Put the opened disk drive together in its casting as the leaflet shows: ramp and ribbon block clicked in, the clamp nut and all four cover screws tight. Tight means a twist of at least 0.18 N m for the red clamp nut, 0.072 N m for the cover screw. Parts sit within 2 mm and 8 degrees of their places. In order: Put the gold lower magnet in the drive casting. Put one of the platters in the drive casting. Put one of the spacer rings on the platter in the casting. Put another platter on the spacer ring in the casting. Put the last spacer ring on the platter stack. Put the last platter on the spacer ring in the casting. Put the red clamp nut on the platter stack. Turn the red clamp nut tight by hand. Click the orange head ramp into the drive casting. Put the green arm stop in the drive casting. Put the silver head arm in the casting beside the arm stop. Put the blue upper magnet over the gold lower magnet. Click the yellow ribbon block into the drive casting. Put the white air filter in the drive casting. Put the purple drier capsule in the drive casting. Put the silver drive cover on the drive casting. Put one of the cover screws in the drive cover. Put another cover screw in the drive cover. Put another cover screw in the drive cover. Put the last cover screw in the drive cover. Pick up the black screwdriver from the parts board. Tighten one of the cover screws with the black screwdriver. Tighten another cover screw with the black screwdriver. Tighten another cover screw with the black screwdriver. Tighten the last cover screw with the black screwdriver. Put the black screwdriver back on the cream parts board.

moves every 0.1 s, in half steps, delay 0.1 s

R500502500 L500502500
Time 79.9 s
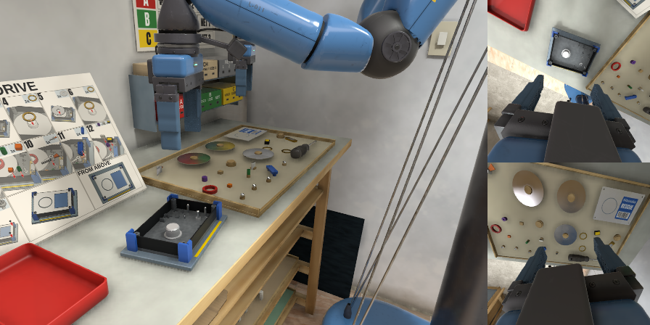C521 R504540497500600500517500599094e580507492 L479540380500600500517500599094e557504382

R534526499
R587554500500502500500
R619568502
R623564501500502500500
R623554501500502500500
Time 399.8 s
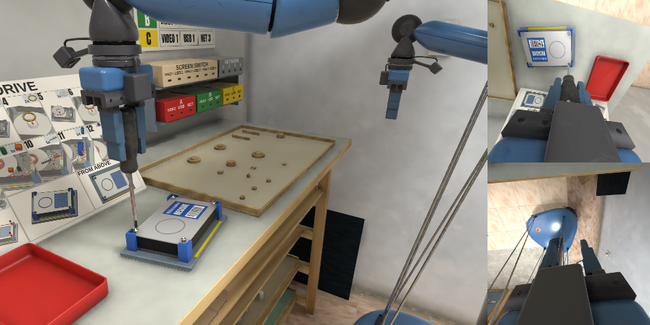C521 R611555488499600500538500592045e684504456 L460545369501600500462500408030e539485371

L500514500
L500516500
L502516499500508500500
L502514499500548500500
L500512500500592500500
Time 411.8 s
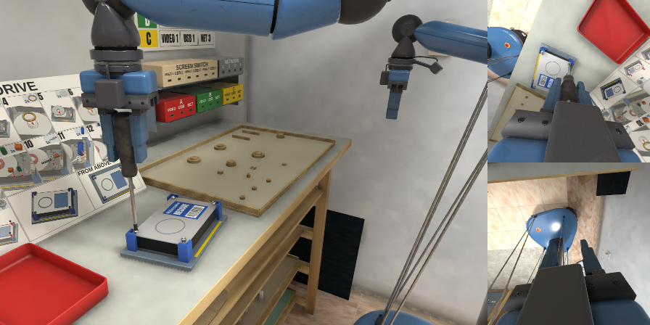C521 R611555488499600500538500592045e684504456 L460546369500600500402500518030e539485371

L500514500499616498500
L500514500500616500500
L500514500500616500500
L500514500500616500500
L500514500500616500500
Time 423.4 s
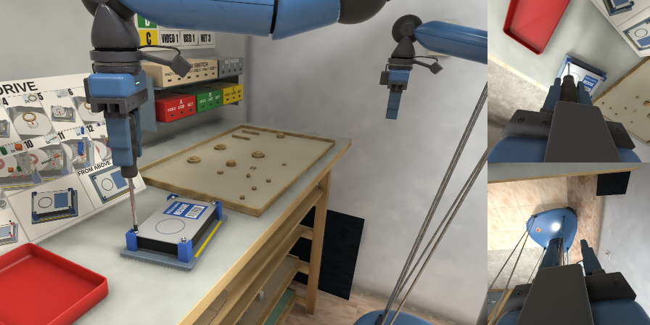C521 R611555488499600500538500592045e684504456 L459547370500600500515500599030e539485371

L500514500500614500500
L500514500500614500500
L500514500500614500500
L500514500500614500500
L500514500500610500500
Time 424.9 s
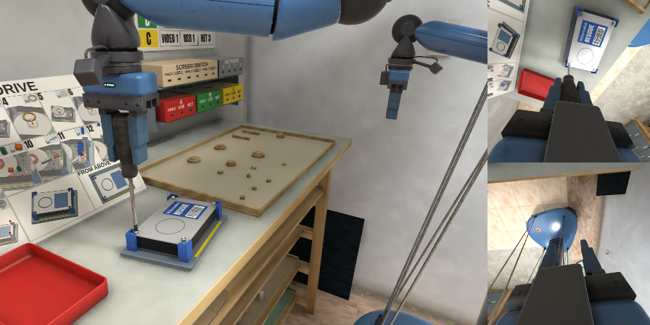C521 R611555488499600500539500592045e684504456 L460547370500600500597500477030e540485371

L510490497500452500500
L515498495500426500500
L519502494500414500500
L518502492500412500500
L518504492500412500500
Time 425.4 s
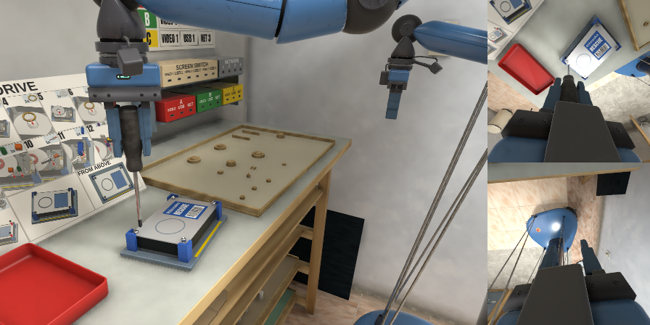C521 R611554488499600500538500592045e684504456 L462543369499600500595501530030e543488371

L517504493500412500500
L519506494502410499500
L519504494502410499500
L519506494500410500500
L517506494500410500500
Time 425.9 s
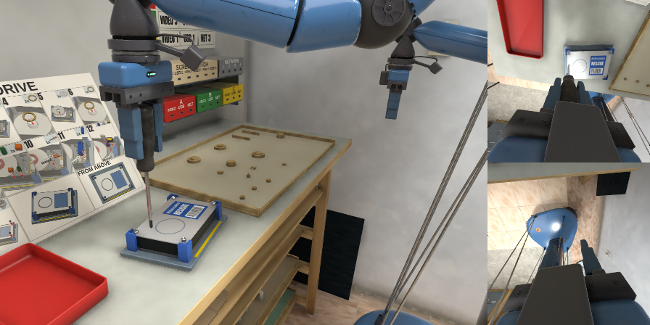C521 R611555488499600500538500592045e684504456 L467543367499600500540500592030e547493370

L517506494500410500500
L517508494500412500500
L517508494500412500500
L517508494502410499500
L517506494500410500500
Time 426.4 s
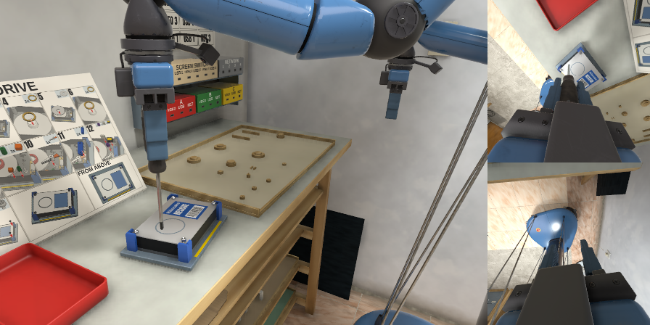C521 R611555488499600500538500592045e684504456 L472543365499600499458500591030e552496369

L517506493500410500500
L517508494500410500500
L517508494500410500500
L517506494500412500500
L517506493502412499500
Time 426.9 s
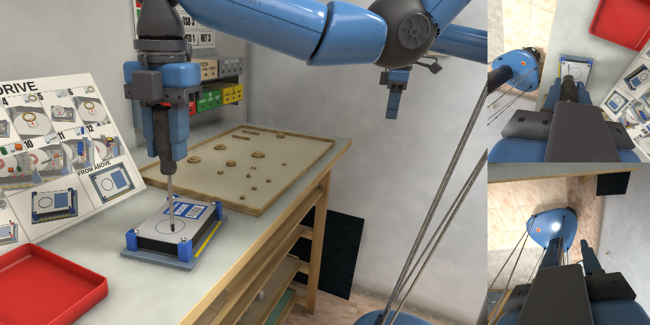C521 R611555488499600500538500592045e684504456 L477543364500600499404500527030e555499369

L517508494502414499500
L515508495500422500500
L511510496500444500500
L506512498500468500500
L502512499500486500500
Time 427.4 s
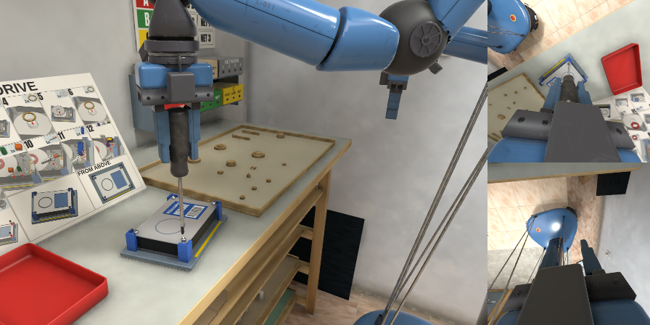C521 R611555488499600500538500592045e684504456 L481543362500600500410500456030e559501368

hold
hold
hold
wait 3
L499508504500538500500
L496510508498576501500
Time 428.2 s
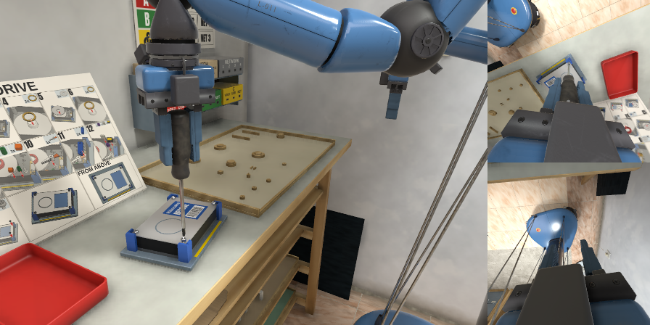C521 R611555488499600500538500592045e684504456 L481543362500600500413500451030e559502368

L497510505498590501500
L501510502500590500500
L500510500500590500500
L500508500500590500500
L500508500500590500500
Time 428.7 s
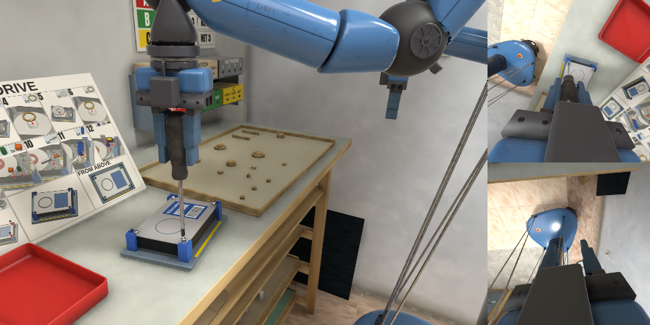C521 R611555488499600500538500592045e684504456 L481544363500600500404500528030e559502369

L500508500500584500500
L500512500499552498500
L500514500499518498500
L500516500
L502516499501508502500
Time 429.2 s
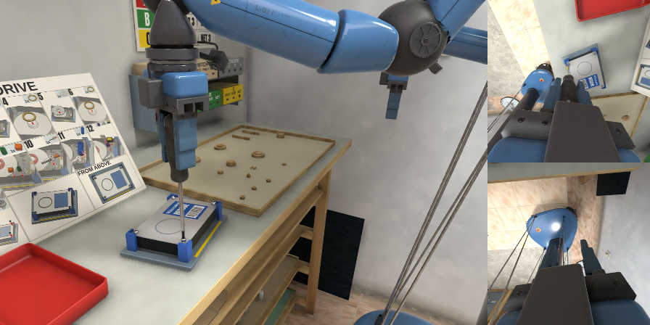C521 R611555488499600500538500592045e684504456 L480545363500600500435500576030e559501369

L502516499501546502500
L500516500500586500500
L500516500499604498500
L500514500499606498500
L500514500500608500500
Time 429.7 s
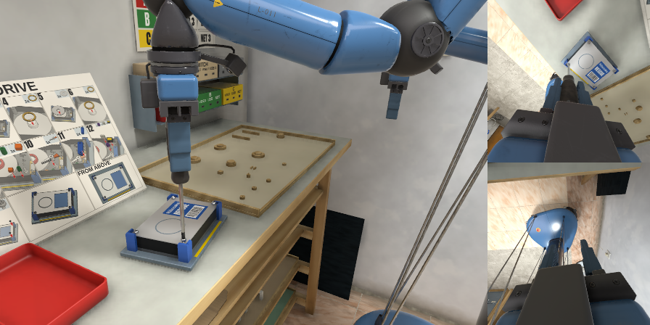C521 R611555488499600500539500592045e685504456 L481546363499600500484500599030e559502369

L500514500500608500500
L500514500500608500500
L500514500500608500500
L500514500500608500500
L500514500500608500500
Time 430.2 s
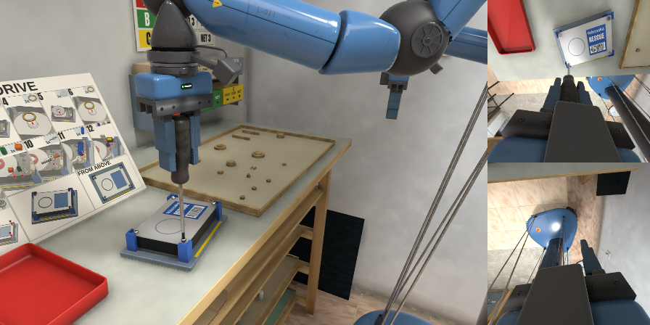C521 R611555488499600500538500592045e684504456 L481546363500600500576500565030e559502369

L500514500500608500500
L500514500500608500500
L500514500500608500500
L500514500500608500500
L500514500500608500500
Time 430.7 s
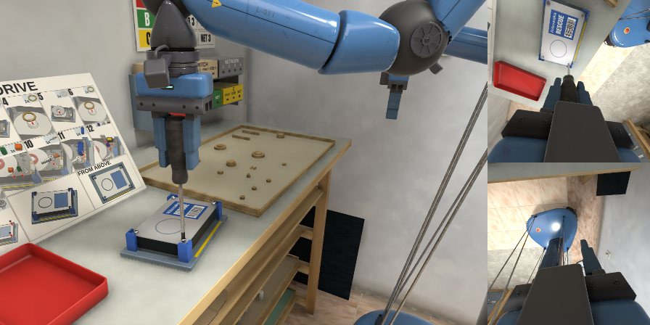C521 R611555488499600500538500592045e684504456 L481546363500600500595500469030e559501369

L500514500500600500500
L500514500500564500500
hold
L500514500500504500500
hold
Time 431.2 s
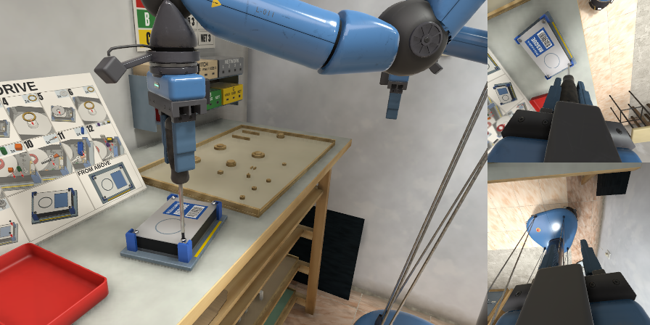C521 R611555488499600500538500592045e684504456 L481546363500600500554500416030e559501369

hold
L500506500
L500500500500490500500
L500498500500450500500
L500502500500408500500
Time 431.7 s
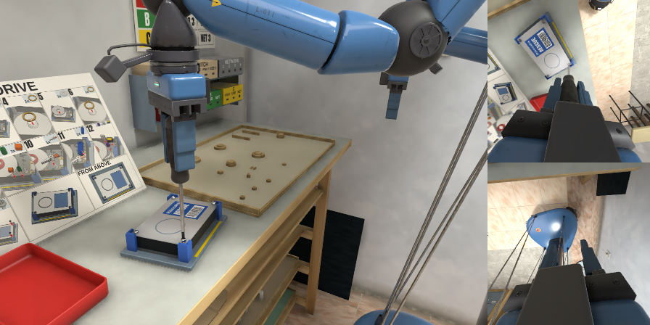C521 R611555488499600500539500592045e684504456 L481545363500600500555500417030e559502369

L502504499500388500500
L502506499500386500500
L500506500500386500500
L500508500500384500500
L500508500500384500500
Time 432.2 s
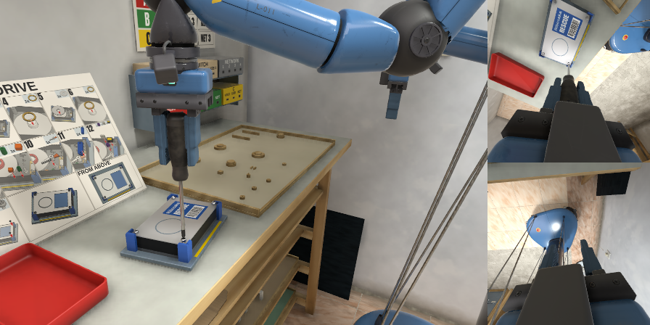C521 R611554488499600500538500592045e684504456 L481545363500600500600500501030e559501369

L500508500500386500500
L500506500500386500500
L500506500500384500500
L500506500500384500500
L500506500500386500500
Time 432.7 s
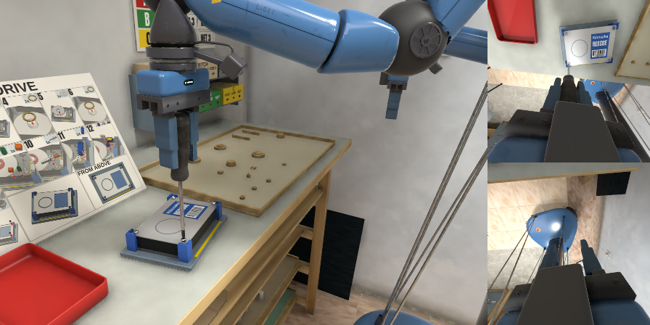C521 R611555488499600500538500592045e684504456 L481545363500600500545500589030e559501369

L500508500500386500500
L500508500500384500500
L500506500500384500500
L502506499500384500500
L502508499500386500500
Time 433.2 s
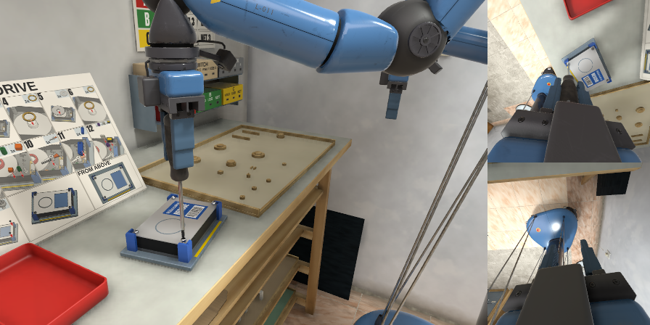C521 R611555488499600500538500592045e684504456 L480545363500600500441500581030e559501369

L502508499500386500500
L500506500500384500500
L500506500500384500500
L500508500498386501500
L501508502498394501500
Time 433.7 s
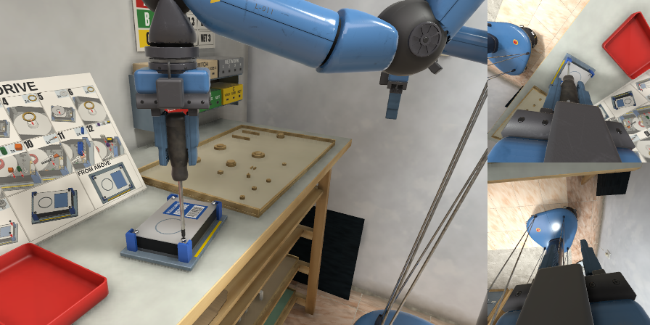C521 R611555488499600500538500592045e684504456 L481545363501600500401501485030e559501369

L503510501500432500500
L502514499
L500516500
L500516500500508500500
L500514500500548500500
